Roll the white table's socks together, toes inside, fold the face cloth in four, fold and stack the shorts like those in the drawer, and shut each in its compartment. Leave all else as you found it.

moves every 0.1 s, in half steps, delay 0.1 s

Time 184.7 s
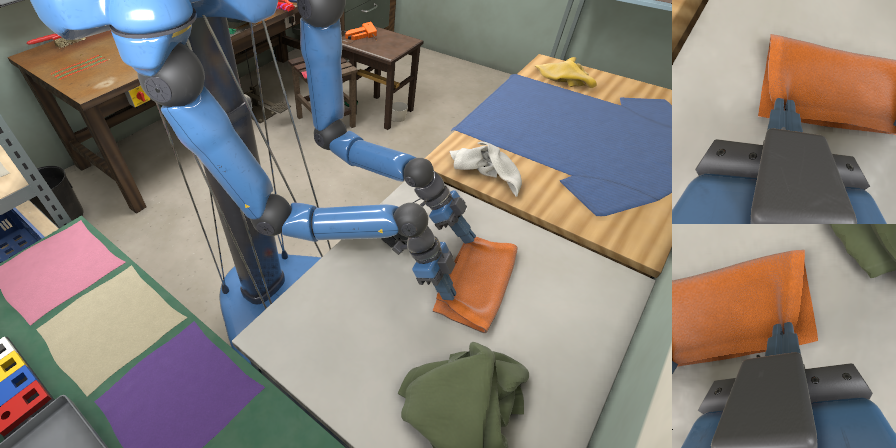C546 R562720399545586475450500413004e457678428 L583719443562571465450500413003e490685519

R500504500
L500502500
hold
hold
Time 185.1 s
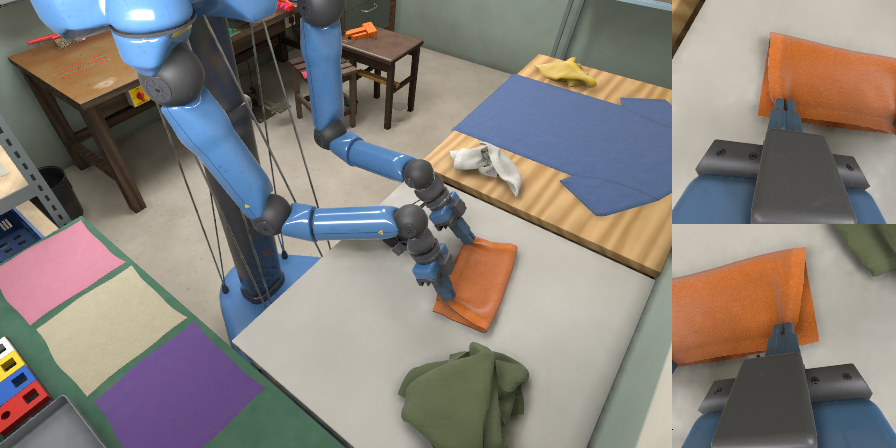C546 R562721399544586474450500413004e457678428 L583720443562571465450500413003e490685519

R497500494500500500536 L503500506500500500533
R492500486 L506500513
R490500485 L508500514
R490500485 L508502514500500500500
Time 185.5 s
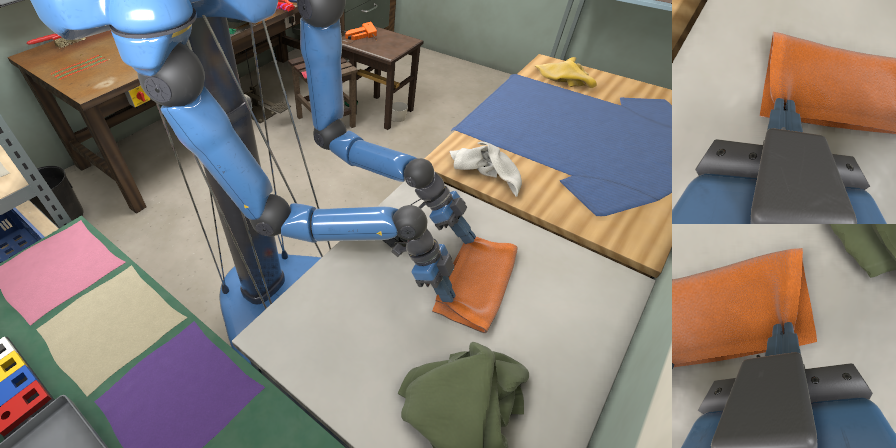C546 R561721398545586475450500413004e457678428 L584720444561571465450500413003e489685519

L506502510
R498500496
hold
hold
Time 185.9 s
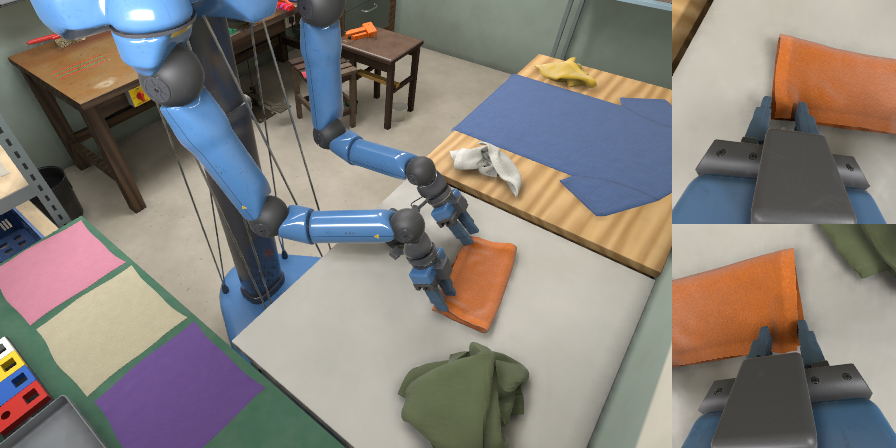C546 R560721396545586475450500413040e456678427 L585720446561571465450500413036e489685520

hold
R502486501 L500486500
R503472499 L499470502
R503464499 L500464500
R494466499 L499468497
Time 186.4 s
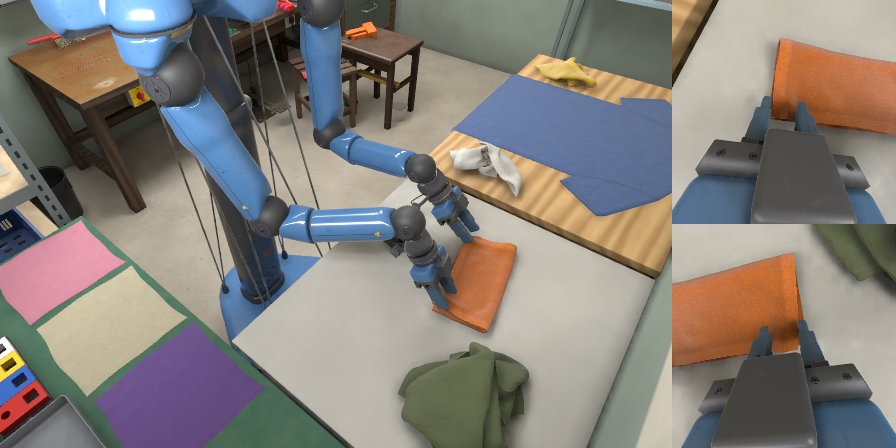C546 R560718396545586474450500413040e456678427 L585717446561571465450500413036e489685519

R467472488501504503500 L499474481503500506500
R440478475502506504500 L499482465507500511500
R430480469502506504500 L497486457508500514500
R427480470501506505500 L497488457506500513500
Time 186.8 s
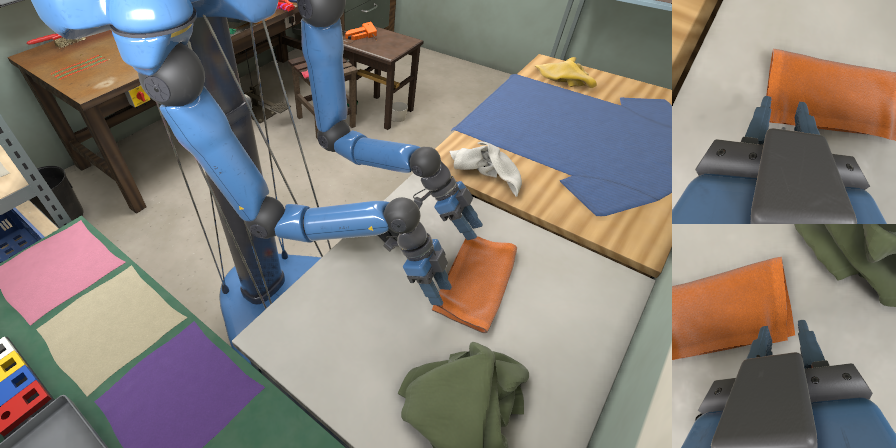C546 R553711393543587474448500415040e453679427 L585712442558574467450500413036e494684515

R427480470503506506500 L496488459506500513500
R429480471504506505500 L498486460508500514500
R428480473502508504500 L498486460508500514500
R426480472501508505500 L496488459508500514500
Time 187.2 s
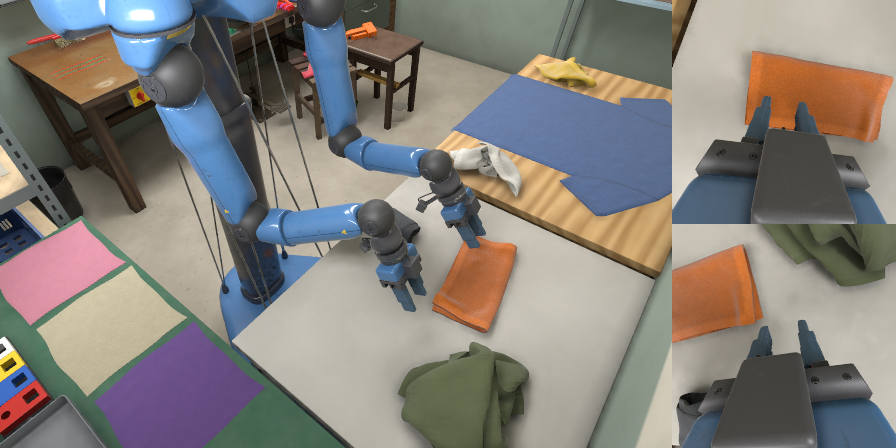C546 R537707387539589475444501417040e444682427 L584709432550582471450500413036e502683506

R427480470501506505500 L496486459508502514500
R433482471501506505500 L497486461506500513500
R459488483502504504500 L498492476
L499496493501500503500
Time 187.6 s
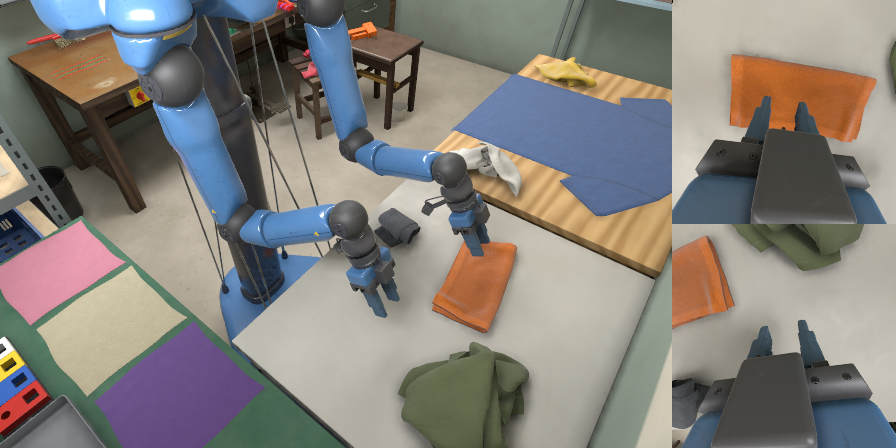C546 R521703380534590474440500420040e436684428 L583706423542588476450500413036e509679495

hold
hold
hold
hold
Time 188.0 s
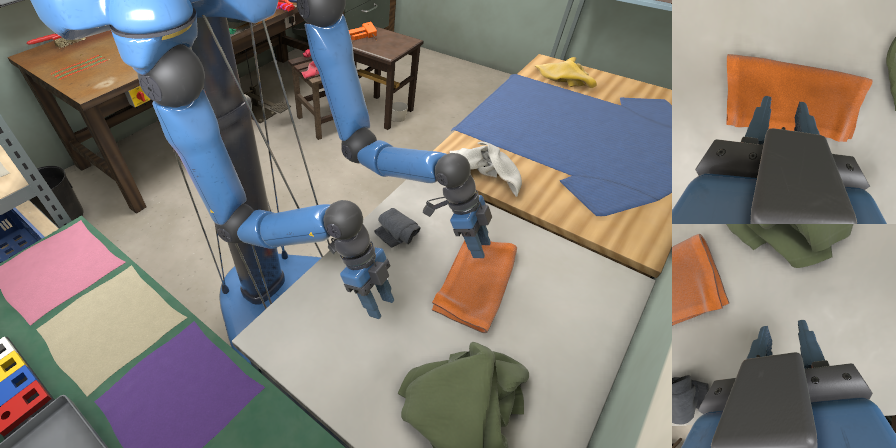C546 R520702380534591475440500420040e436684428 L583706423540588477450500413036e510678494

L488508472502500504506
L478514446505500507500
L474514437506500510500
L473512439506500510500
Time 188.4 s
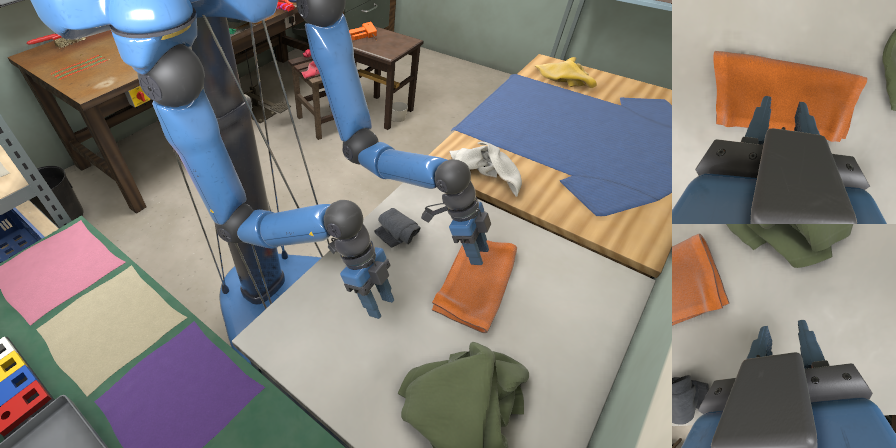C546 R520702380534591474440500420040e436684428 L581707417538590478450500413036e512676490

L472512440504498509500
L472514440504498509500
L472514440506500510500
L475512442506500510500
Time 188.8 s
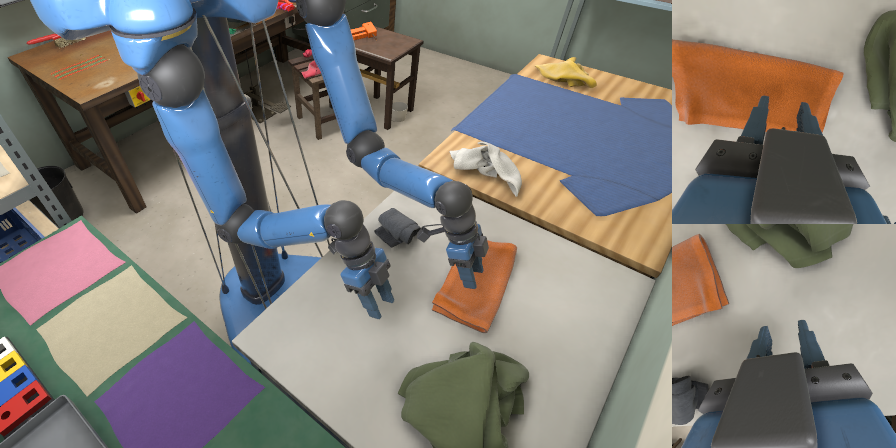C546 R520702380533591474440500420040e436684428 L575711403531593482451500413042e514671479

L482516455504500509500
L490522473502500508500
L493524480503500506500
L492520482503500506500
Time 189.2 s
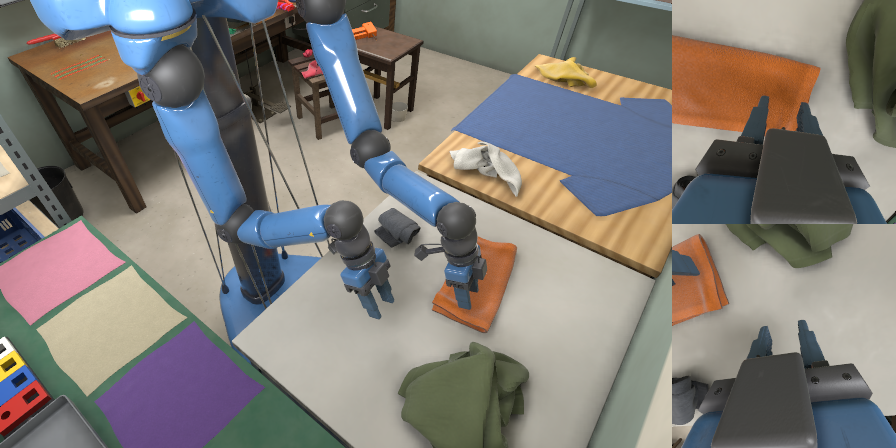C546 R520702380534591475440500420040e436684428 L571715393525596486451500413042e517664471

L494510490501500505500
hold
hold
hold
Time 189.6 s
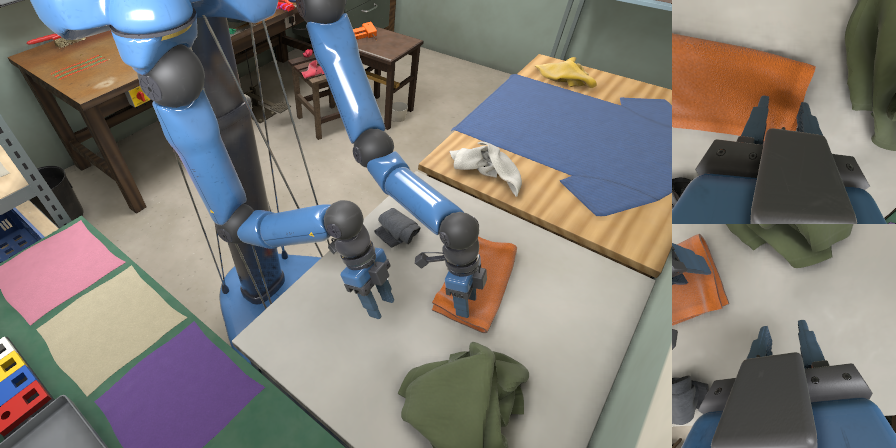C546 R520702380534591475440500420040e436684428 L570718390521597488451500413042e518661467

L501510503
L501518503
L502520504
L502518504
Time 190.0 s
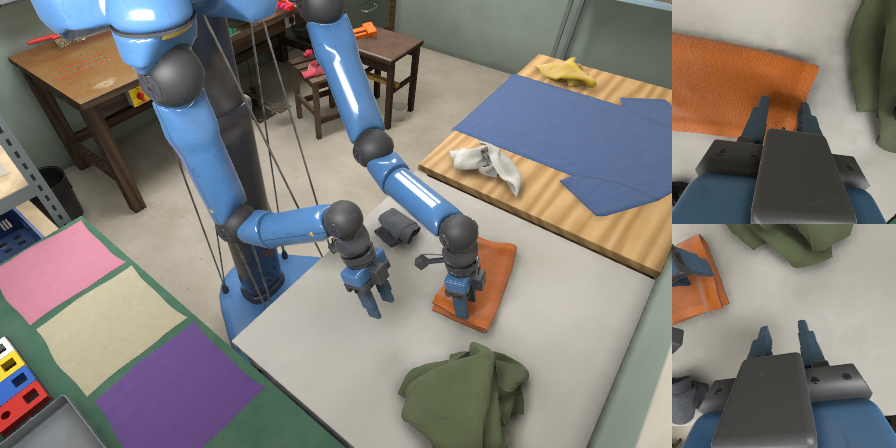C546 R520702380534591474440500420040e436684428 L570720391521597488451500413042e518662468

hold
hold
L500502500502500501500
hold
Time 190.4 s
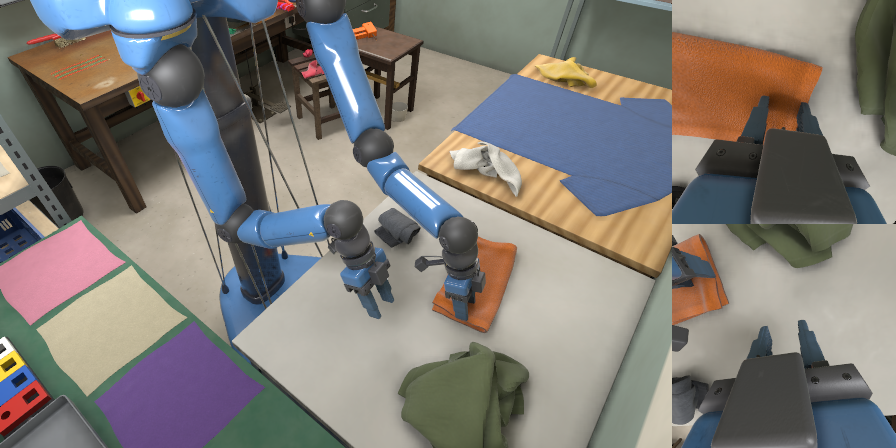C546 R520702380534591474440500420040e436684428 L570722391521597488451500413042e518662468

hold
hold
L500502500
L500504500
hold
L500504500
L500506500
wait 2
L500506500500500500490
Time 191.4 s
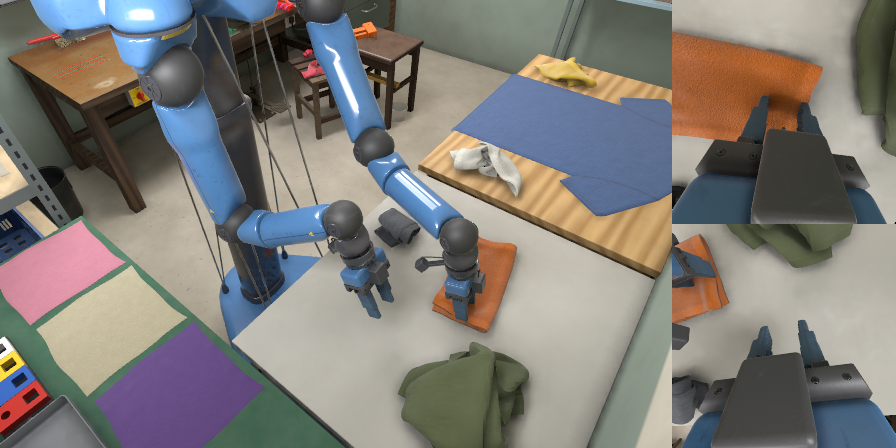C546 R520702380534591474440500420040e436684428 L570722391521597488451500413042e518661467

L500506500500500500490
L499506502500500500490
hold
L500506500
L500506500500500500490
L500506500500500500490
